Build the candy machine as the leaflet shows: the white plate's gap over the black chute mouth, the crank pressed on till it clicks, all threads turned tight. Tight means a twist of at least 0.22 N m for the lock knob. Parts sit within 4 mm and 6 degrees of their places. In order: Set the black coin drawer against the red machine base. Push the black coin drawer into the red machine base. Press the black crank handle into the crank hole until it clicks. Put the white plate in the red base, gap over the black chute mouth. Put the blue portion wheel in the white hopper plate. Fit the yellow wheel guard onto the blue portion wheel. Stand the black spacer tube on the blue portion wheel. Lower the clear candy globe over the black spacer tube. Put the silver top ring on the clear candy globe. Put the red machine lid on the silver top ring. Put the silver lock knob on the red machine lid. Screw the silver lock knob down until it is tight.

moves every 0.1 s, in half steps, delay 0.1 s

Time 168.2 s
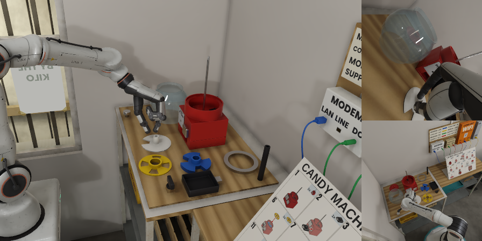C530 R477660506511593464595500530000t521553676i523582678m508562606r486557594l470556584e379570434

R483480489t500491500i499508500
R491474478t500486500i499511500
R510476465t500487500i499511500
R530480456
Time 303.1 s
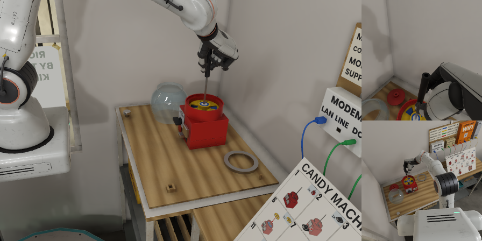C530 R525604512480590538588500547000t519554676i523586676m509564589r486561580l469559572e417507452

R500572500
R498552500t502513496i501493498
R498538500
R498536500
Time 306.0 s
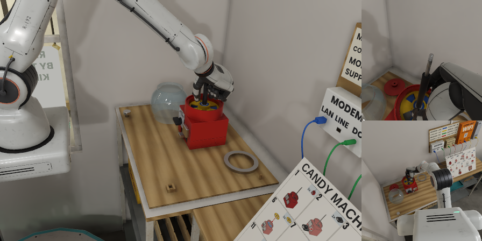C530 R526626511480590538589500546024t521535677i522598678m509561605r486557594l469556584e427512453

R522476457t500483500i499517500
R520464463t500482500i499517500
R513444483496502498500t500482500i500517500
R502426506494504496500t500482500i500517500
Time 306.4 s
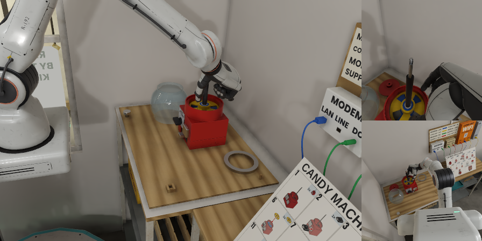C530 R531619504481591538589500546056t521513677i521620679m509561605r486557594l469556584e426511450

R497406522492502496500t500482500i500517500
R495396526490502497500t500484500i500513501
R496392530490504497500t500489500i500509500
R492398534490504497500i500506499
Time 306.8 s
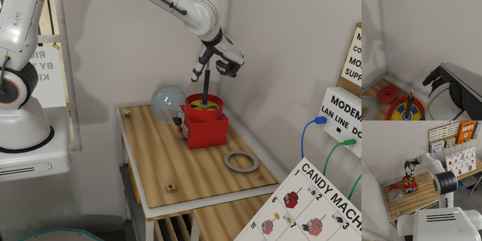C530 R531598509485593532590500543088t521492677i521640679m509561605r486557594l469556584e416507452

R477412551486506495500
R458434566482506493500
R440464579477508491500
R434496580477508491500
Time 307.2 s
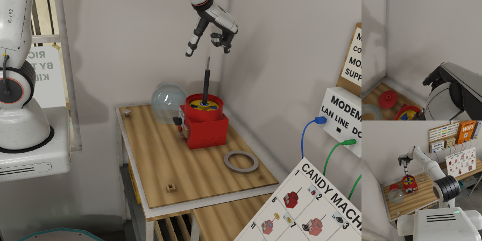C530 R523584522491598520593501538088t521490677i521638679m509561605r486557594l469556584e405504454

R434526574481506491500
R437550562484506493500
R443572549488504495500
R450584537492504496500
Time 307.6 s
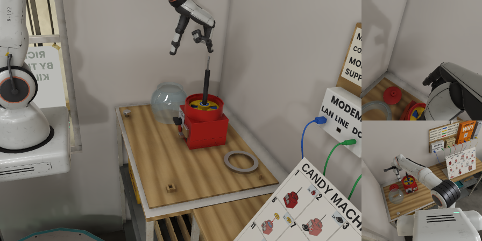C530 R510594536497600507594500534088t521490677i521638679m509561605r486557594l469556584e401503456

R454594531494504498500
R454594529494502498500
R456594528494502498500
R459584526496502498500
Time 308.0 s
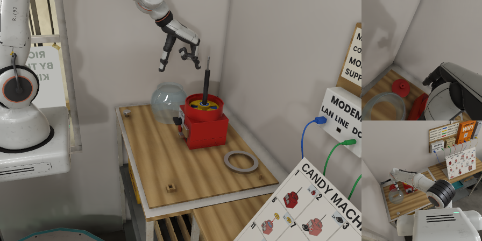C530 R500614543499600502595500531088t521490677i521638679m509561605r486557594l469556584e403504462

R467566518498502498500
R477542511498502498500
R488518505
hold
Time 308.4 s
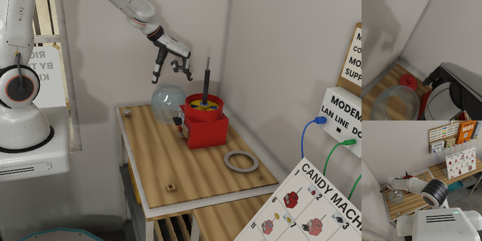C530 R495625546500600499595500530088t521490677i521638679m509561605r486557594l469556584e405506466

hold
hold
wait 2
R502498496
hold
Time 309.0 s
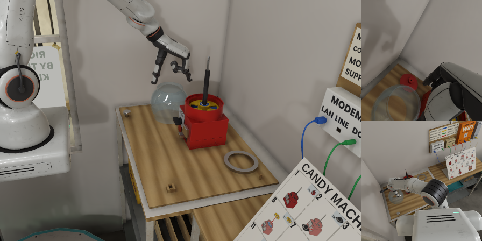C530 R495625546500600500595500530088t521490677i521638679m509561605r486557594l469556584e405506466

hold
hold
Ri501505499m500500501
Rt500498499i504507498m499502516
Rt500496499i508508498m498516545
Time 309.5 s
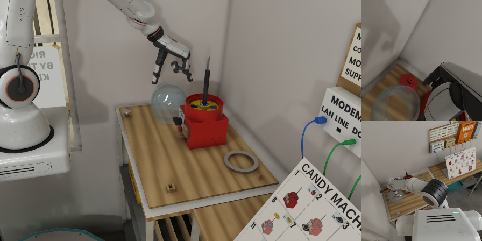C530 R496625546500600500595500530089t521490677i522640679m509561609r486557594l469556584e405506466

Rt500495499i509508499m498556566
Rt500496499i509509498m501575554
Ri505507498m502562524
Rm502533502
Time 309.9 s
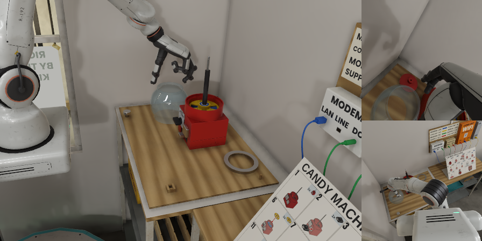C530 R496625546500600500595500530134t521485675i533648677m508633679r486557594l469556584e405506466

Rm501517499
hold
Rt500501500i500496501m500499500
R494506504t500504501i500494501m500495500
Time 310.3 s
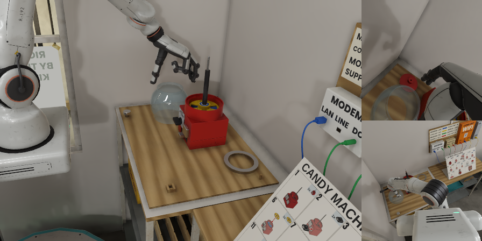C530 R496625546500600500595500530136t521485675i533647677m509648678r486557594l469556584e405506466

R491516515t500505501m500495500
R489524523t500507502m500499501r500500499l501500500
R489526525t500502500m500499500r499500500
R491526517
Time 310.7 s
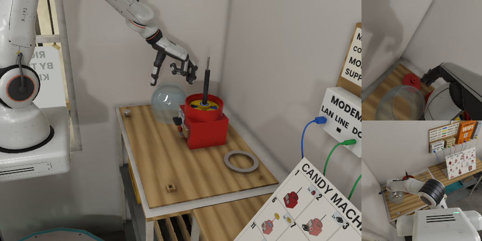C530 R494630550500600499595500530130t521492677i533642678m509643678r486557593l470556584e407507470

R494524508
R496524502t500499500
R496522500
R498514498
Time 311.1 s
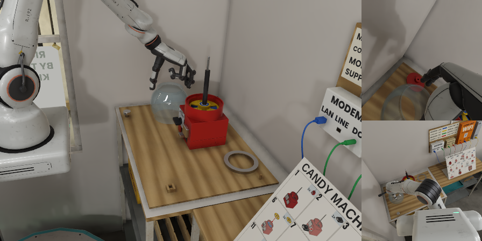C530 R493636552500600499595500530131t521490676i533642678m509643678r485557594l470556584e409509473

hold
hold
hold
Rt500505500i500496500m500495500
Rt500510500i500490500m500490500
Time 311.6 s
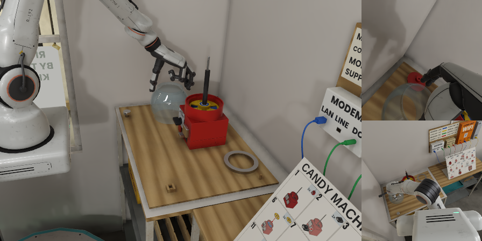C530 R493636552500600500595500530129t521491677i533641678m509642678r485557594l470556584e410509474

Rt500512500i500488500m500488500
Rt500511500i500489500m500488500
Rt500502500i501500500m500499500
Rt500508501i500499500m500498500r500501498l500500499
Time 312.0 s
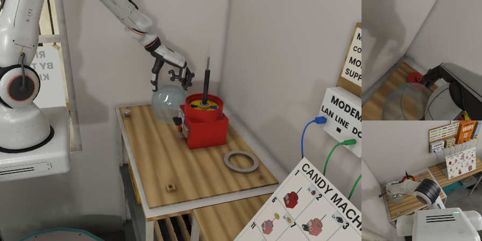C530 R493636552500600500595500530106t521502677i533629678m509629678r485557594l470556584e410509474

Rt501520501i500493501m500492500r501500496l501500496
Rt501530500i499487501m500487499
Ri499487501m500486499r500500496l501501496
Rt501529498i499485500m500483498r500500496l501501496
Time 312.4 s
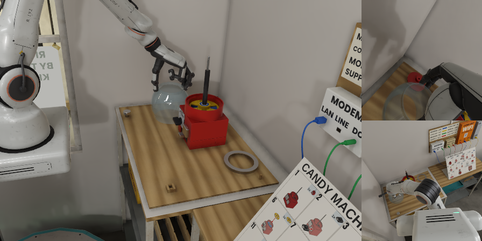C530 R493636552500600500595500530102t521506677i534629679m509630678r486557589l470556580e410509474

Rr500500496
Rr500501496l500501497
Rr500501496l500501497
R500490496
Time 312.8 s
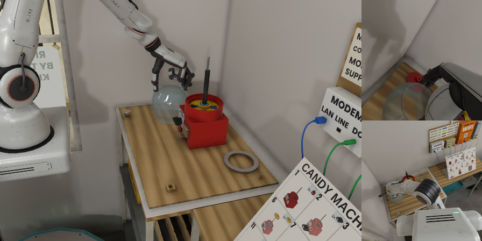C530 R493636552500600500595500530101t521506677i534628678m509629678r486557584l470558576e410509474

R500470496t501530499m500485499r499501496l500501497
R502446494
R503422488
R509406481500498500500r500502499l500501499
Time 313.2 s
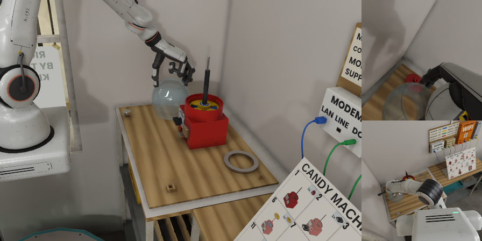C530 R493627551500600500595500530101t521506677i534628678m509629678r486558581l469559573e406507469

R514398471
R516396465500498500500
R518392463500496500500r499502499
R520392463
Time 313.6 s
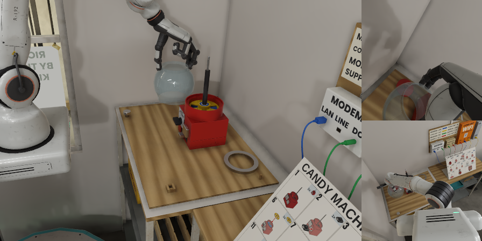C530 R497604544501600500595499532101t521506677i534628678m509629678r486560580l469559572e399503459

R520394463
R520394463500498502500
R520392461
R520392461498496500500
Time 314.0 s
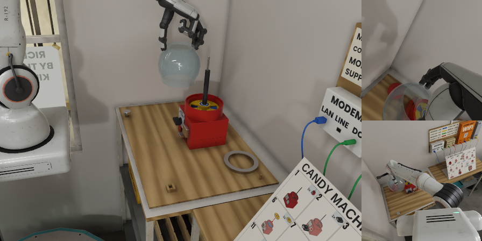C530 R501582537500600501594500534101t521506677i534628678m509629678r485561579l469560572e394502453

R520392461
R520394463
R518396463500498500500
R522402463500496500500
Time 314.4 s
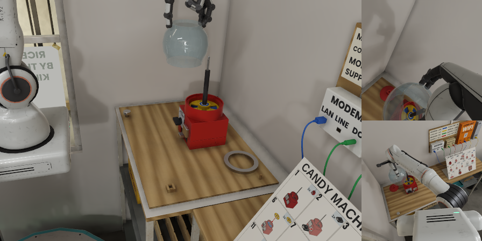C530 R506559529500600500593500536101t521506677i534628678m509629678r485561579l469560572e393502451

R532416458498494500500
R546438453498494500500
R559470451500490500500
R565494450500488500500
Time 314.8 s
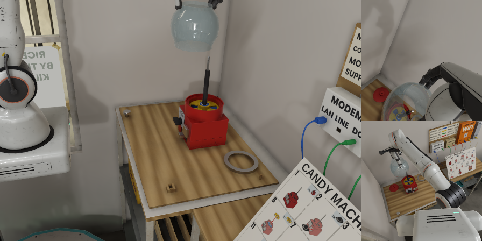C530 R515546520500600500591500541101t521506677i534628678m509629678r485561579l469560572e398502453

R560514457500490500500
R542528468500494498500
R521548481
R506566494500500498500
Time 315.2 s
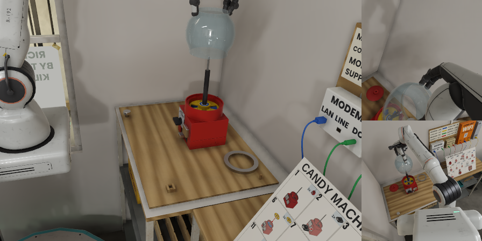C530 R526553513499600500589501546101t521506677i534628678m509629678r485561579l469560572e404503453

R500584500498500500500t503530499m499485499
R502592502498500504500
R504596502498500506500
R506596502496500506500
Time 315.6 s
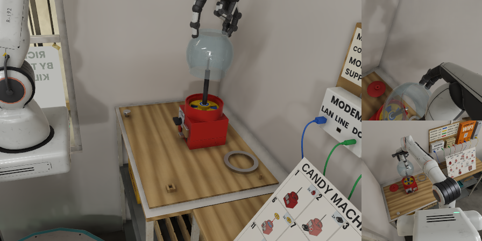C530 R527573513496600498588504547101t522506677i534628678m509629678r485561579l469560572e406504454

R506592504496500506500
R504584504496500506500
R502562502496500504500
R500536498498500502500t500530499
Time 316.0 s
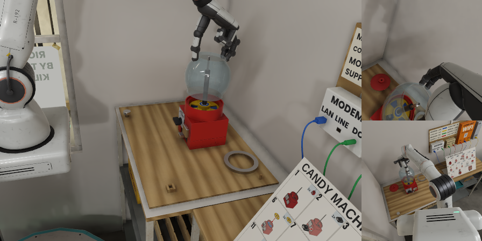C530 R528591514491599495588510546101t522506677i534628678m509629678r485561579l469560572e412506457

R500512498
hold
R498496498
hold
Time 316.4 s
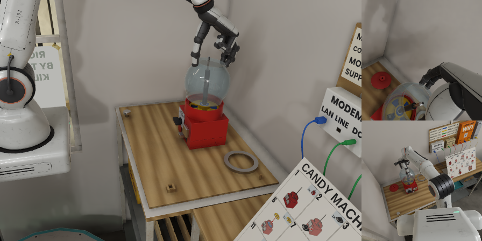C530 R528593514491599495588510546101t522506677i534628678m509629678r485561579l469560572e413506457

hold
R498504498
R498512500500502498500
R498512500
R500506500
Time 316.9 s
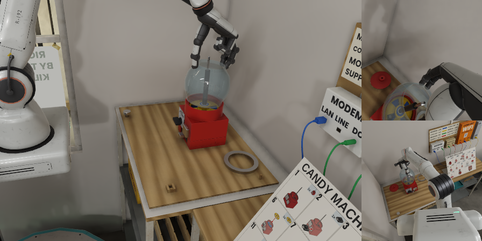C530 R528596515492600495588510546101t522506677i534628678m509629678r485561579l469560572e413506458

R504500500
R506498502
R506498502
R502498500502500496500
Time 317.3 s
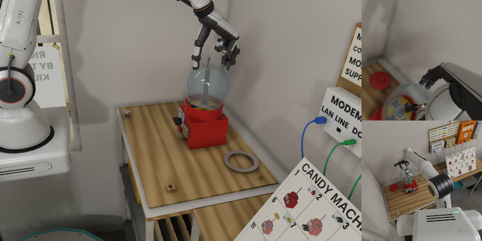C530 R529596515491599495588510546101t522505677i534628678m509628678r485561579l469560572e414507458

R494500496504500492500
R486502493505500488500
R483504491507500486500
R481504489507500488500
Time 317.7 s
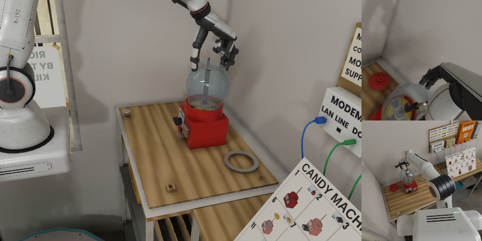C530 R527598514498600497589504546101t521505677i534627678m509628678r485561579l469560572e410505456

R485502491506500492500
R492502494
R494500496
R496500496
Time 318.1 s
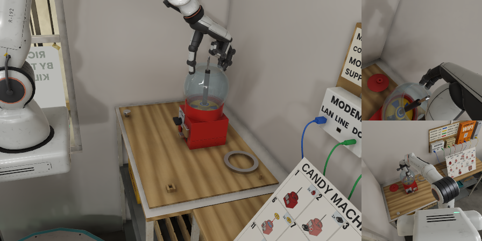C530 R526599513501600499589499546101t521505677i534627678m508628678r485561579l469560572e406504455

hold
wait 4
R496498500
hold
hold
